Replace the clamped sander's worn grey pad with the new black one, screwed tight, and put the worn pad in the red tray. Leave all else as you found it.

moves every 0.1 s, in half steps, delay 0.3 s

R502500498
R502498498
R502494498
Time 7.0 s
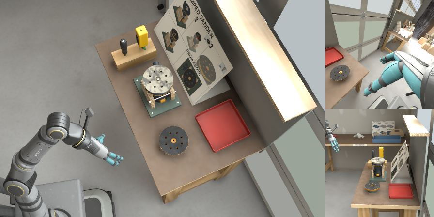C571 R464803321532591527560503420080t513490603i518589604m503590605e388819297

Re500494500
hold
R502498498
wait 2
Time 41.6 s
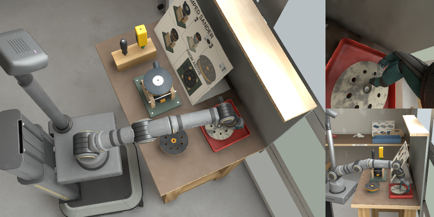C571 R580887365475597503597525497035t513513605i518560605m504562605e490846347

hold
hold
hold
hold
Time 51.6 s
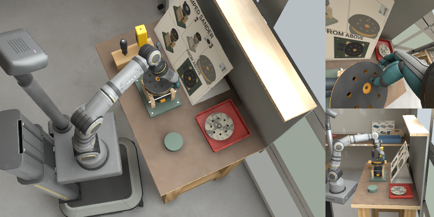C571 R513849399483598508590518460036t513513605i518561605m503563605e442809347

hold
hold
R502500498
Rt501515497i500491498
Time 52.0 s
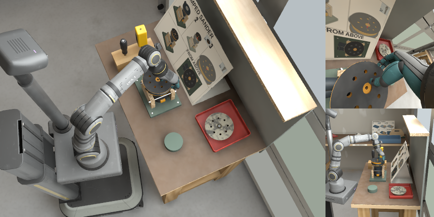C571 R513850399484598508590518460036t513513605i518561605m503563605e442809347

Rt501514498i500493499m500496499
R504502496t501508499i500498500m500499500
Rt500502500i500503500m500503500
Rt500499500i500505500m500504500
Ri500505500m500504500
hold
R502496498m500501500
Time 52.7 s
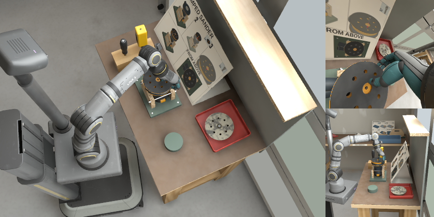C571 R513850399483598508590519460038t513512605i518563605m503564605e442809347

R500484498t500501500
R500470500
R500456500
R502460500
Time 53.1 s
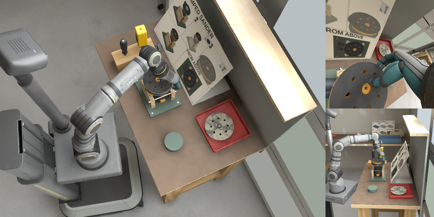C571 R513850399483598508590519460043t513511605i518567605m503567605e442809347

R502474498
hold
hold
hold
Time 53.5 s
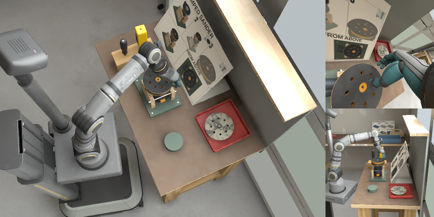C571 R513844399483598508590519460042t513512605i518567605m503567605e443809347

hold
Rt500498500i499503500m500496498
Rt500491501i498510501m501485490
Rt500483500i496517500m501474476
Rt500481499i496515499m502475465
Rt500486498i497511498m501487471
Ri498506498m501496485
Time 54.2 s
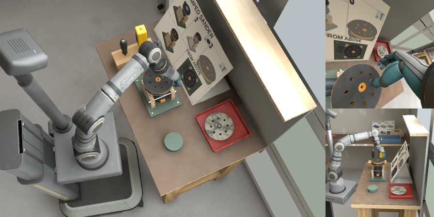C571 R513843399483598508590519460044t513509605i517571606m503561602e444809348

Rm500498494
Rm500499496
R506498496498500500500t500507501i500497501
R526498483496494498500t500510499i500491501
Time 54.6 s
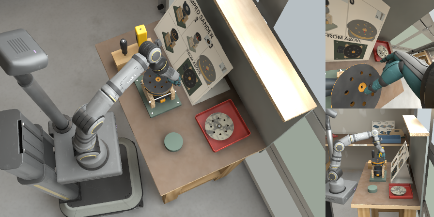C571 R513843399483598508590519460058t513491604i513587605m505537568e444809348

R553498469492486496500t500513494i500489496
R579506452488478496500t500513488i500489491
R595516442486474494500t500510488i500489487
R601534438486474494500t500511492i500490491
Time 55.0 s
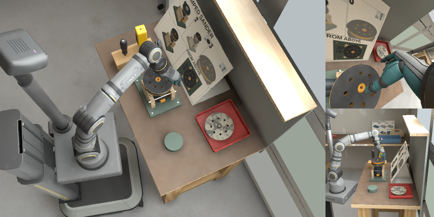C571 R514843398484598507590518461052t513496604i513585605m505536563e444810348

R599546438486474492500t501510496i501490495
R595558442486474492500t501509499i501491499
R591566444486476492500t501510500i501489500
R587574446486476492500t499500500i500498499m500500499
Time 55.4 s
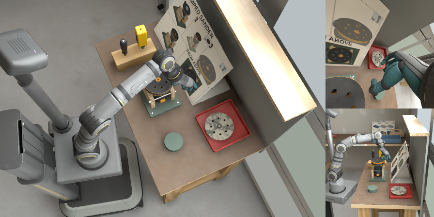C571 R529845389486599498595513473029t513511592i513568593m505536563e450811347

R583580448488478494500t499495500i500498500e544518483
R581584450488478494500t500498500i500497500
R579588452488478494500t501502500
R577590454488478494500t501504500m500500501
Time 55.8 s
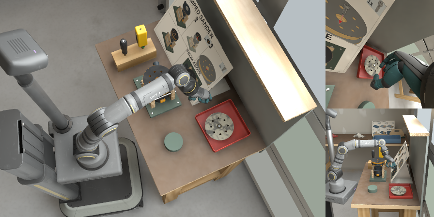C571 R545856379491599488599507486013t514521591i514558592m505536562e456813346

R573590455490480494500t501505500
R563580461492482494500t500502499i500499499
R551566469494486494500t500503498i501495498m500500499
R530540481496490496500t500501500i500499500m500501500
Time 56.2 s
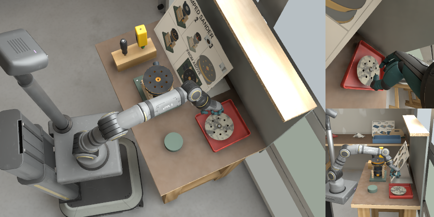C571 R559871371496598479600503499013t514520591i514555592m505536562e465817343

Rt500501500i500499500
Rt500501501i499502501
Ri500502500
hold
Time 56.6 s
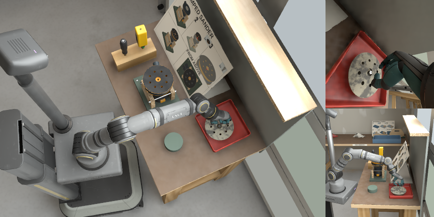C571 R569883365501597475600501508009t514523590i515553591m505536562e472822341

R500502500
R500512500
R498524500
R498528500
R498524500
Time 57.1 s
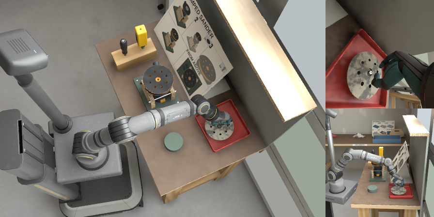C571 R570884364502597475600500509009t514524591i515555591m505537563e472822341

R500520500
R500516500
R500512500
hold
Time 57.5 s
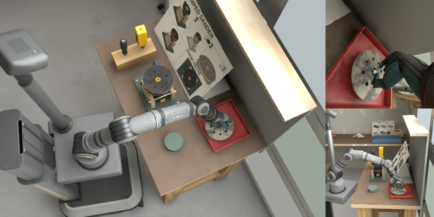C571 R569888364502597475600501509009t514524591i515555591m505537563e472823342

hold
hold
hold
R502500498t500503499i500498500
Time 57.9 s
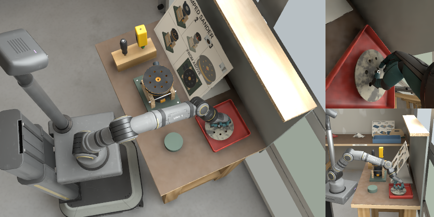C571 R569890365502597475600500509009t514524591i515555591m505537563e473823342

Rt500505500i500495501
Ri500495500
R500498498i500495500
Ri501494500
hold
Rt500502500i501495500
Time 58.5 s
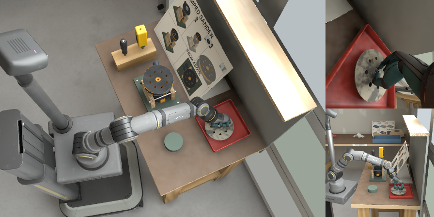C571 R569890364502597475600501509004t514528591i515552592m505537563e473823342

Rt500500499i500499499
Rt501502498i501497498m500500497
hold
Rt501504498i501496498
